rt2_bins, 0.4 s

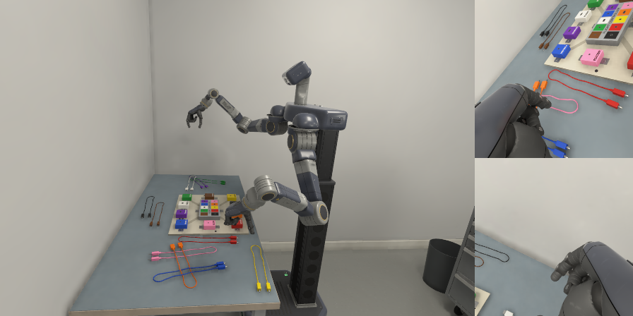R 568 -374 1231, 1 19 -98, 100 -5 0, 32, tips 15 12 125, 15 76 126, 6 44 74, -10 40 66, -21 39 60. L 357 372 964, -8 -11 -99, -82 57 0, 71, tips 15 12 123, 15 -104 124, 6 -44 74, -10 -40 66, -22 -39 60. Base. Camera 481 1235 1485, -12 -96 -27, -99 11 5

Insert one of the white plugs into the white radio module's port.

0 142 116 46 139 128 126 220 128 137 127 129 120 127 128 128 128 128 128 128 128 128 128 128 128 128 128 128 128 66 128 128 128 128 128 128 128 128 128 128 128 128 128 128 128 128 128 128
